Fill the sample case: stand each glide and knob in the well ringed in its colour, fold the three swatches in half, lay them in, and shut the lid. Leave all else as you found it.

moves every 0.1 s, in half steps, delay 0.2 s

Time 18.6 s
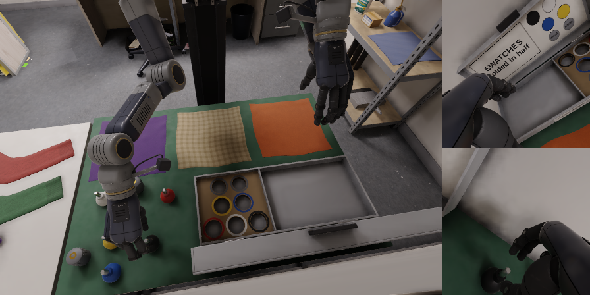C558 R452642272503598483515483403038t515520624i524573625m506573625r490540566l479539559e457609381 L555597342500600500486500599096t515512623i521394624m504394625r487393622l472396602e584604408

R498512502
R500504502
hold
hold
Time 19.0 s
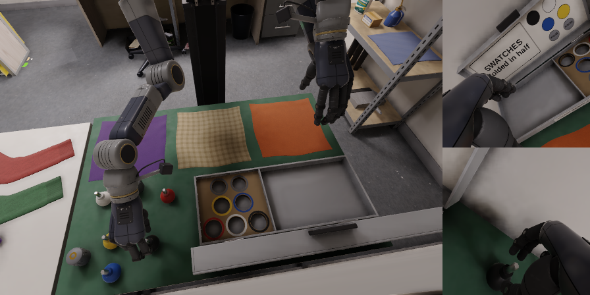C558 R451647272503598483515482403038t515520624i524573625m506573625r490540566l479539559e457610381 L555597342500600500486500599096t515512623i521394624m504394625r487393622l472396602e584604408

hold
Rt500505500i500495500m500495500
hold
Ri500495500m500495500
Rt500504500i500495500m500495500
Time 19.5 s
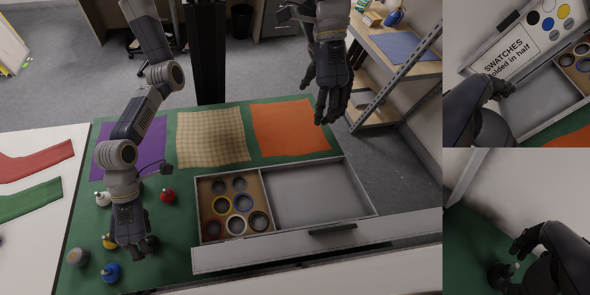C558 R452647272503598482515482403036t515521624i524572625m506572625r490540566l479539559e457610381 L555597342500600500486500599096t515512623i521394624m504394625r487393622l472396602e584604408

Ri500495500m500495500
Rt500504500i500495500m500495500
Rt500504500i500495500m500495500
Rt500504500i500495500m500495500
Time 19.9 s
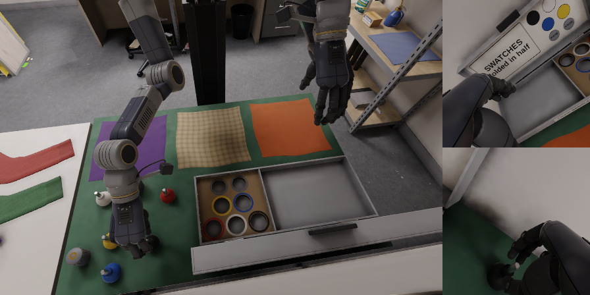C558 R452647272503598482515482403022t515527624i524564625m506564626r490540566l479539559e457610381 L555597342500600500486500599096t515512623i521394624m504394625r487393622l472396602e584604408

Rt500504500i500494500m500494500
Rt500504500i500494500m500494500
Rt500504500i500494500m500494500
Rt500504500i500494499m500494499
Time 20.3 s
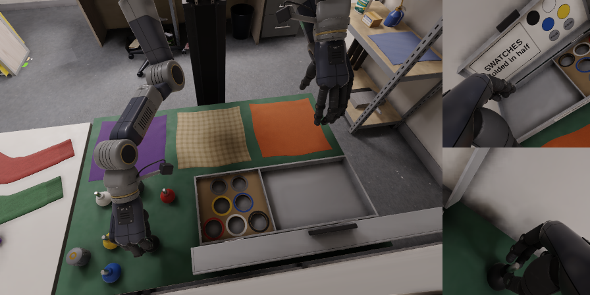C558 R452647272503598482515482403012t515532624i524558626m506558626r490540566l479539559e457610381 L555597342500600500486500599096t515512623i521394624m504394625r487393622l472396602e584604408

Rt500501500i500497500m500499499
Rt500504498i499498499m500498498r500500499
Rt501509497i499497499m500496498r500500497l500500498
Rl501500497
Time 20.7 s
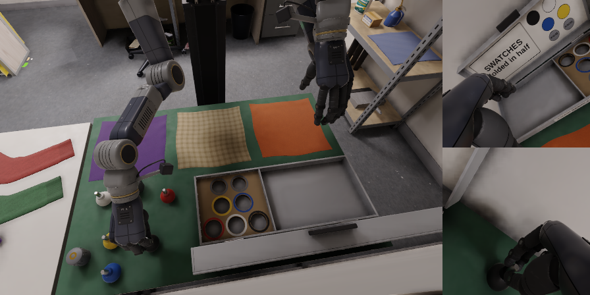C558 R452647272503598482515482403004t515534625i524552626m506554626r490540566l479539559e457610381 L555597342500600500486500599096t515512623i521394624m504394625r487393622l472396602e584604408

Ri499497499r500500497
Rt500507498m500495498r500500497l501501497
Rr500500497
Rr500500497l500500498
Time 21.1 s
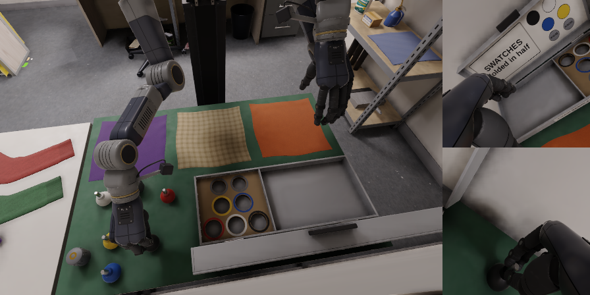C558 R452647272503598483515482403003t516536624i524552626m506554626r490540563l479539557e457610381 L555597342500600500486500599096t515512623i521394624m504394625r487393622l472396602e584604408

Rr500501497l500500498
hold
hold
R498484502r500501498l500501499
R499466504
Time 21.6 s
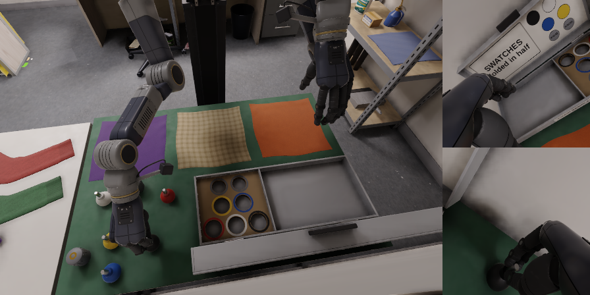C558 R452647272503598482515482403003t516535624i523552626m507554626r490541558l479540553e457610381 L555597342500600500486500599096t515512623i521394624m504394625r487393622l472396602e584604408

R501452506
R506448513t499507498r499502499l500501499
R519448521
R534452529
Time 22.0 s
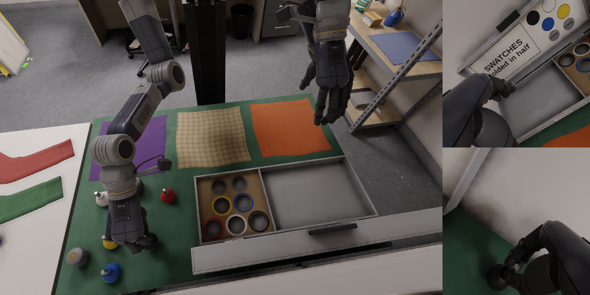C558 R452640272503598482515482403003t516535624i523552626m507554626r490541557l478541552e458609381 L555597342500600500486500599096t515512623i521394624m504394625r487393622l472396602e584604408

R546460535
R552468533
R553482528
R552492521t500508497
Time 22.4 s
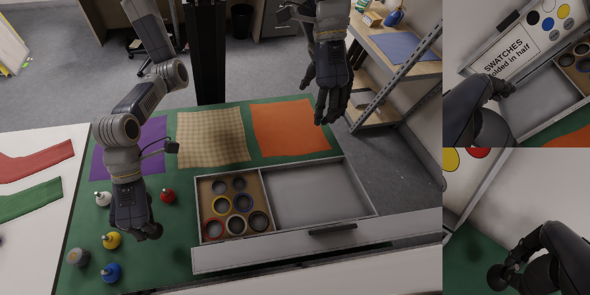C558 R458631277503598482515482403003t515535624i523552626m507554626r490543556l478542551e460610384 L555597342500600500486500599096t515512623i521394624m504394625r487393622l472396602e584604408

R554498518t500507498e522498513
R558498516
R561498515
R561498515
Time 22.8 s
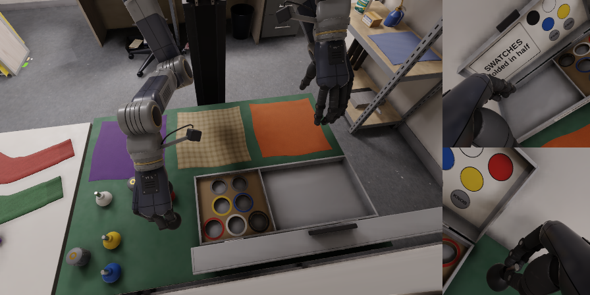C558 R470629282503598482515482403003t516535624i523552626m507554626r490543556l478542551e464611389 L555597342500600500486500599096t515512623i521394624m504394625r487393622l472396602e584604408

R563498515
R563498515
R563498513
R561500511
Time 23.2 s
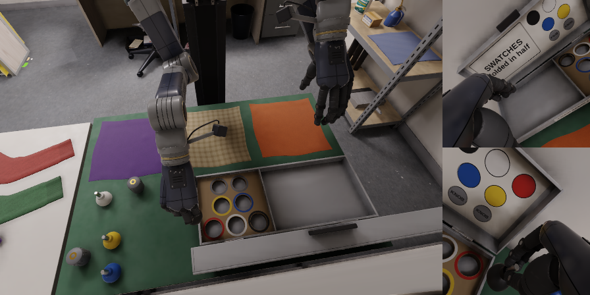C558 R484629285503598483515482403003t516535624i523552626m507554626r490543556l478542551e468611391 L555597342500600500486500599096t515512623i521394624m504394625r487393622l472396602e584604408

R561500511
R563500509
R564502505
R564504501
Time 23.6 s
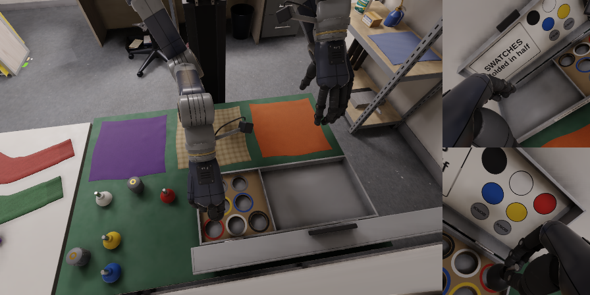C558 R498629287503598482515482403003t516535624i523552626m507554626r490543556l478542551e471610392 L555597342500600500486500599096t515512623i521394624m504394625r487393622l472396602e584604408

R563508499
R559510498
R551514497
R545518496
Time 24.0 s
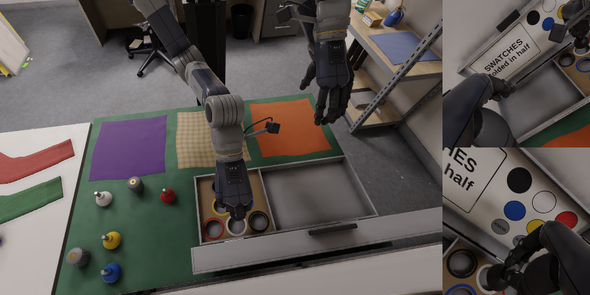C558 R514631287502598483515483403003t516535624i523552626m507554626r490543556l478542551e477605390 L555597342500600500486500599096t515512623i521394624m504394625r487393622l472396602e584604408

R535526495
R525532495
R515530496
R508522499
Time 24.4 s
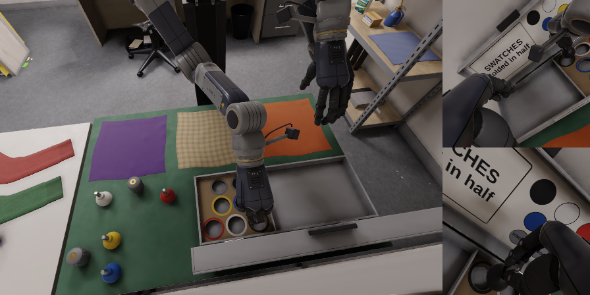C558 R523636286502598483515483403003t516535624i523552626m507554626r490543556l478542551e479602388 L555597342500600500486500599096t515512623i521394624m504394625r487393622l472396602e584604408

R504510501
hold
hold
hold
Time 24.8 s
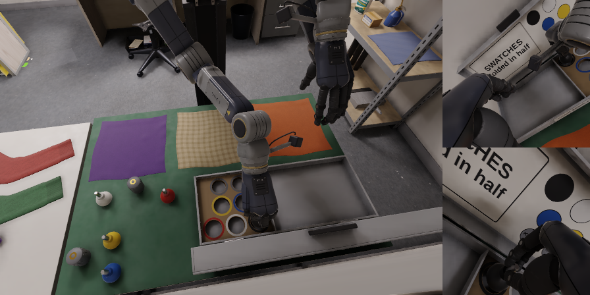C558 R526640285503598483515482403003t516535624i523552626m507554626r490543556l478542551e479601387 L555597342500600500486500599096t515512623i521394624m504394625r487393622l472396602e584604408

hold
hold
R496498501
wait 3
R498502502
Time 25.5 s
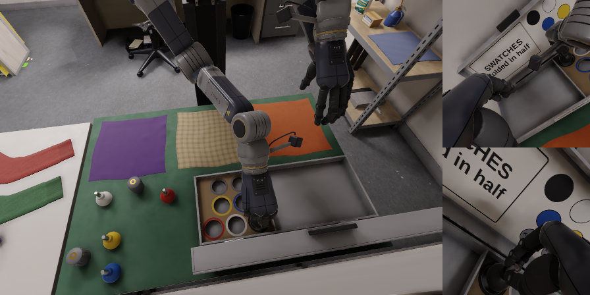C558 R525640285503598482515482403003t516535624i523552626m507554626r490543556l478542551e479602387 L555597342500600500486500599096t515512623i521394624m504394625r487393622l472396602e584604408

R500506502502502500500
R500508502
R500506502
R498508502
R498510502
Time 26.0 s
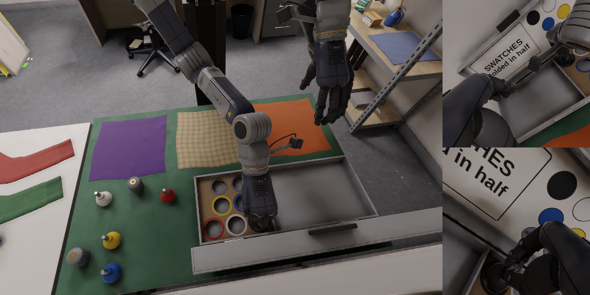C558 R526642285502599483515483402003t516535624i523552626m507554626r490543556l478542551e479601387 L555597342500600500486500599096t515512623i521394624m504394625r487393622l472396602e584604408

R498510502
R498508502
R498508502
R498508502
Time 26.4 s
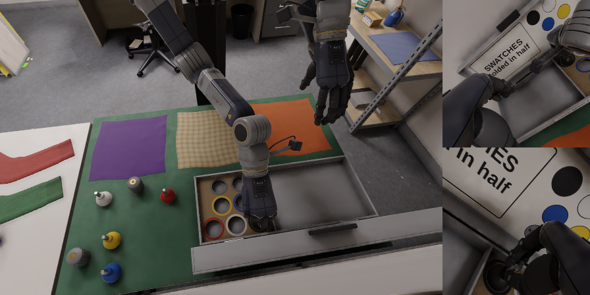C558 R526644285502599483515483402003t516535624i523552626m507554626r490543556l478542551e479601387 L555597342500600500486500599096t515512623i521394624m504394625r487393622l472396602e584604408

R498506502e504496501
R496502501e504496501
Re502498500
hold
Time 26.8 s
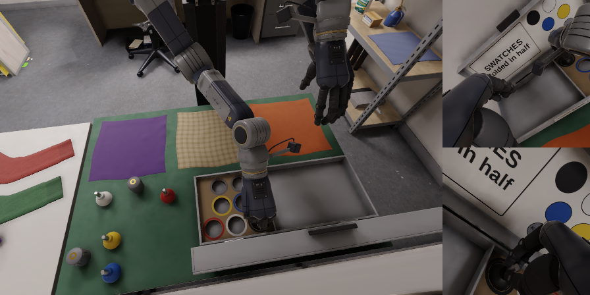C558 R526646285502599483514483402003t516535624i523552626m507554626r490543556l478542551e479601387 L555597342500600500486500599096t515512623i521394624m504394625r487393622l472396602e584604408

hold
Rt499503499i500499499m499498499
Rt500499500i500499500m500499500
Rt500498500i500501500m500501500
Rt500497500i500503500m501503500
Rt500496500i500504500m500504500
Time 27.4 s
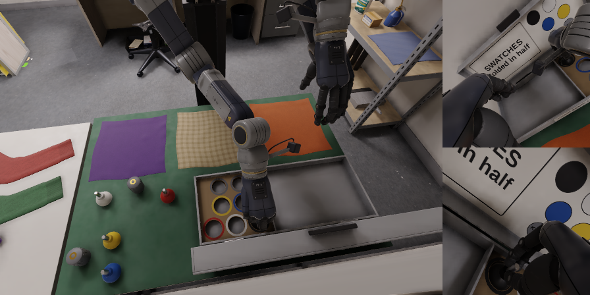C558 R526646285502599483514483403004t516534624i524553626m507554626r490543556l478542551e479601387 L555597342500600500486500599096t515512623i521394624m504394625r487393622l472396602e584604408

Rt500493500i501512500m500511500r500499502l500499501
Rt500490500i500516499m500515499r500500504l500498504
Rt500494500i500512499m500511499r500499504l500499504
Ri499506500
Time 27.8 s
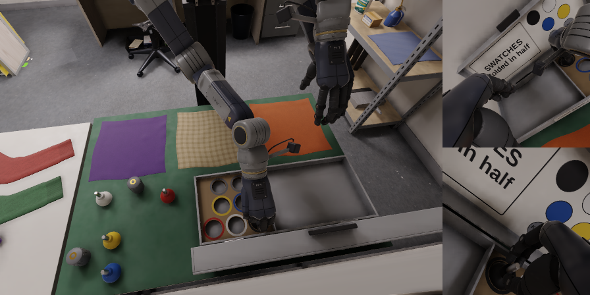C558 R526646285502599483515483402024t515526624i524565625m507566626r490542558l478540553e479601387 L555597342500600500486500599096t515512623i521394624m504394625r487393622l472396602e584604408

Rm499500500r500497504l501500502
Rr500499505
Ri500499500r500499504l501500502
hold
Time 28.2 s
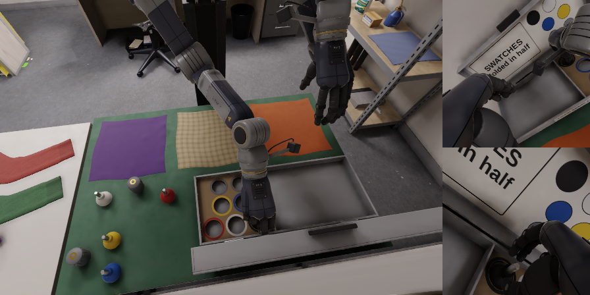C558 R526646285502599483515483402032t515524624i523571625m506570625r490540563l478540556e479601387 L555597342500600500486500599096t515512623i521394624m504394625r487393622l472396602e584604408

Rr500500501l500500502
hold
R498488502t500499500i500501500m500501500
R497470504l501499501
R497454506
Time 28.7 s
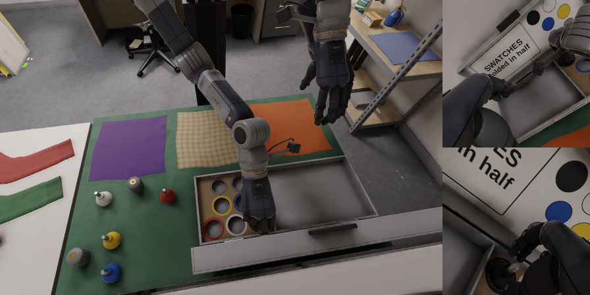C558 R526646285502599483515483402031t515524624i523570625m506570625r490540566l478540559e479601387 L555597342500600500486500599096t515512623i521394624m504394625r487393622l472396602e584604408

R493446509
R476448513
R453456518
R434466523498498498500
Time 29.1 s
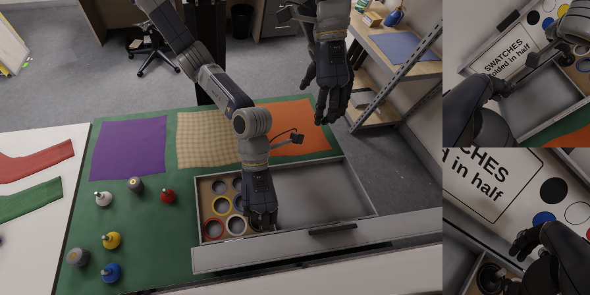C558 R525636286503599483514483403033t515523624i523571625m506571625r490540566l479539560e480601388 L555597342500600500486500599096t515512623i521394624m504394625r487393622l472396602e584604408

R424474526
R422482523
R427488520
R429492516
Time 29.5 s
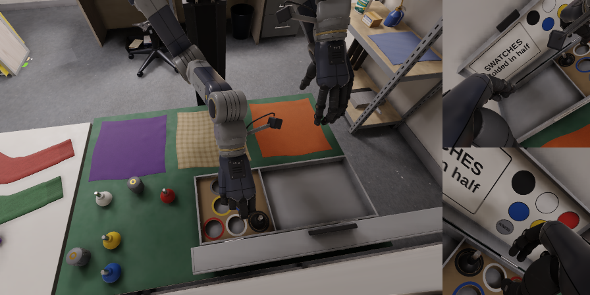C558 R511629291504598482515482403033t515523624i523571625m506571625r490540566l479539560e476607394 L555597342500600500486500599096t515512623i521394624m504394625r487393622l472396602e584604408

R427494514
R427494514
R425494514e480512511
R425496514
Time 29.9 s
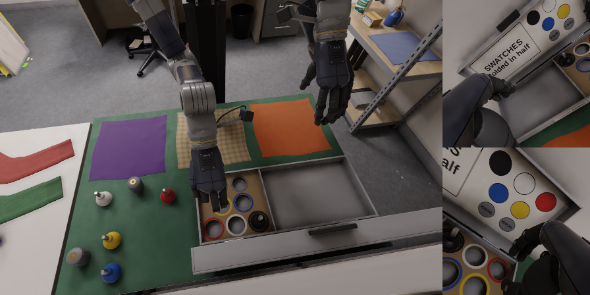C558 R495628294504598482515482403033t515523624i523571625m506571625r490540566l479539560e469613397 L555597342500600500486500599096t515512623i521394624m504394625r487393622l472396602e584604408

R425496514
R426498512
R426498512
R424498512
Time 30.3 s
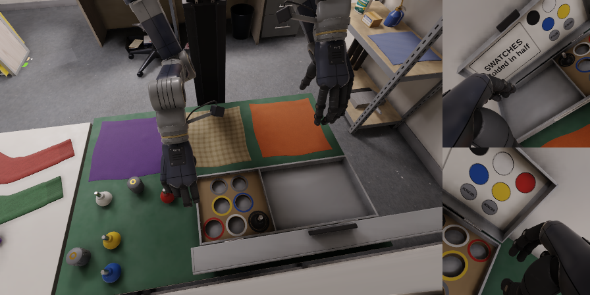C558 R477627297504598482515482403033t515523624i523571625m506571625r490540566l479539560e463616400 L555597342500600500486500599096t515512623i521394624m504394625r487393622l472396602e583604408

R424498510
R426498510
R428498510
R426500510
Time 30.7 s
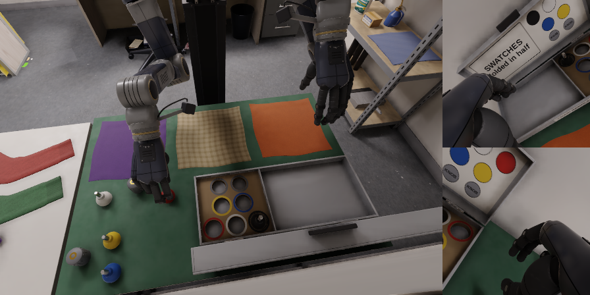C558 R463627299504598482515482403033t515523624i523571625m506571625r490540566l479539560e459618401 L555597342500600500486500599096t515512623i521394624m504394625r487393622l472396602e583604408

R424500510
R422502511
R422504511e492498487
R422504509
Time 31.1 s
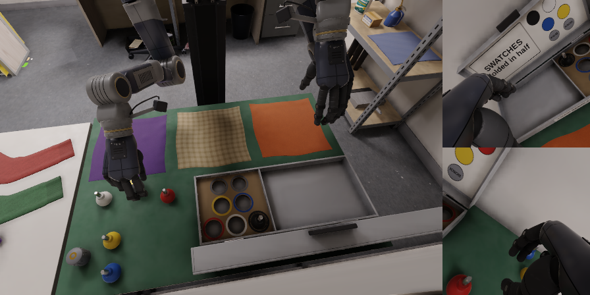C558 R447627301504598482515482403033t515523624i523571625m506571625r490540566l479539560e455619400 L555597342500600500486500599096t515512623i521394624m504394625r487393622l472396602e583604408

R424506508
R426508508
R428508506
R431510504
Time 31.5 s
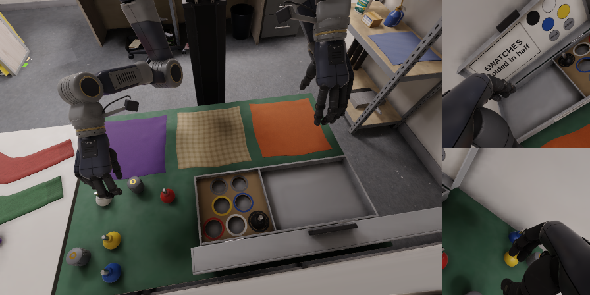C558 R430628302504598483515482403033t515523624i523571625m506571625r490540566l479539560e452619397 L555597342500600500486500599096t515512623i521394624m504394625r487393622l472396602e584604408

R435512503
R445518502
R456528500
R468532500
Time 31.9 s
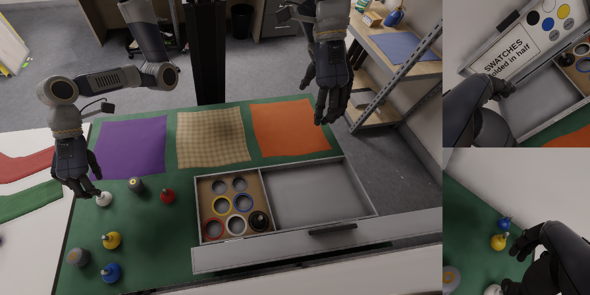C558 R415632303504598483515482403033t515523624i523571625m506571625r490540566l479539560e448617392 L555597342500600500486500599096t515512623i521394624m504394625r487393622l472396602e584604408

R478528501
R486518502
hold
hold
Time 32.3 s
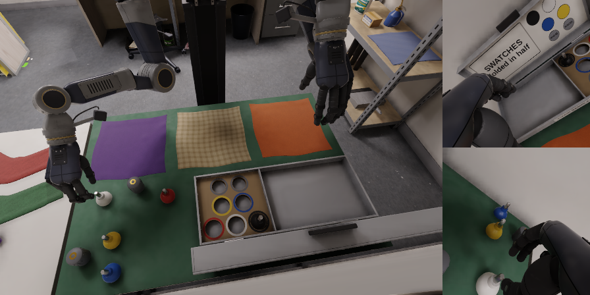C558 R409638302504598483515482403033t515523624i523571625m506571625r490540566l479539560e446618392 L555597342500600500486500599096t515512623i521394624m504394625r487393622l472396602e584604408

hold
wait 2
R502500500
hold
R502498502
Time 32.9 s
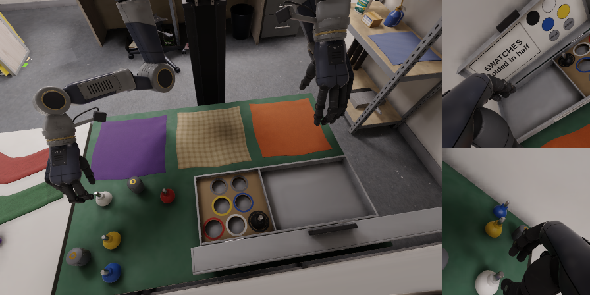C558 R409638302503598482515482403033t515523624i523571625m506571625r490540566l479539560e446618392 L555597342500600500486500599096t515512623i521394624m504394625r487393622l472396602e584604408

hold
hold
R500508502
R500516502
R500524502
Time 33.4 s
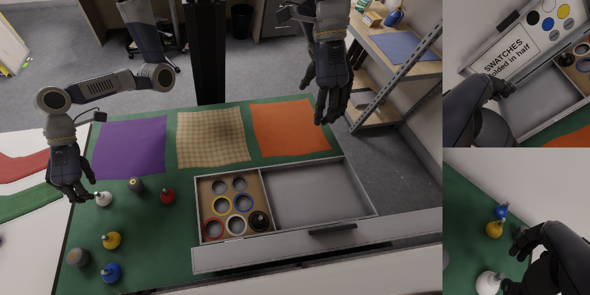C558 R409638302503598482515482403033t515523624i523571625m506571625r490540566l479539560e446618392 L555597342500600500486500599096t515512623i521394624m504394625r487393622l472396602e584604408

R500528502500500502500
R499528504
R501524504
R500518502
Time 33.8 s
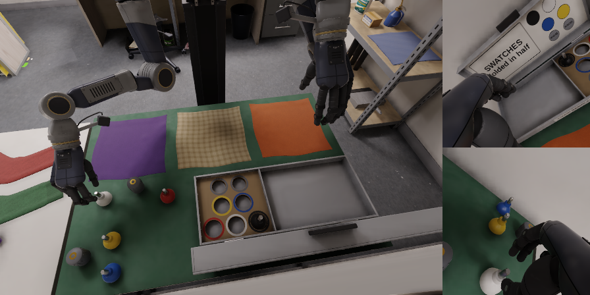C558 R409643302503598483515482403033t515523624i523571625m506571625r490540566l479539560e446618394 L555597342500600500486500599096t515512623i521394624m504394625r487393622l472396602e584604408

R500514502
Re507496495
hold
hold
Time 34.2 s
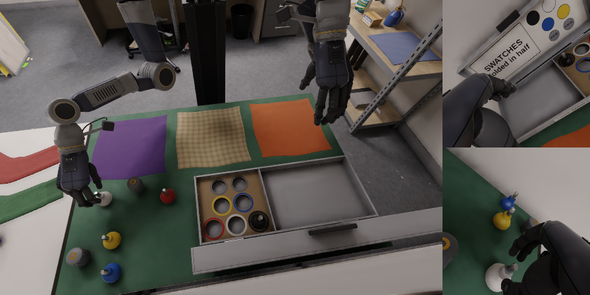C558 R409647303503598483515482403033t515523624i523571625m506571625r490540566l479539560e446619396 L555597342500600500486500599096t515512623i521394624m504394625r487393622l472396602e584604408

hold
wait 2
Rt500504500i500496500m500496500
hold
Rt500504500i500496500m500496500
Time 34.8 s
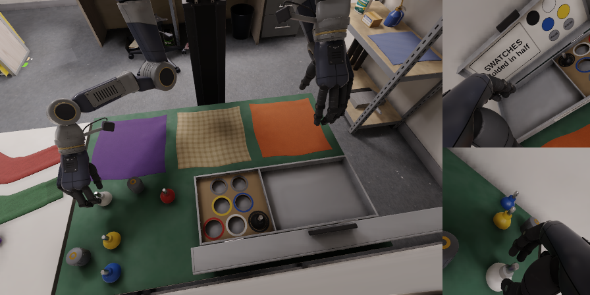C558 R409647303503598483515482403033t515523624i523571625m506571625r490540566l479539560e447619395 L555597342500600500486500599096t515512623i521394624m504394625r487393622l472396602e583604408

Rt500503500i500496500m500496500
Rt499503500i500496500m500496500
Rt499503500i500495500m500496500
Rt500503500i500495500m500495500
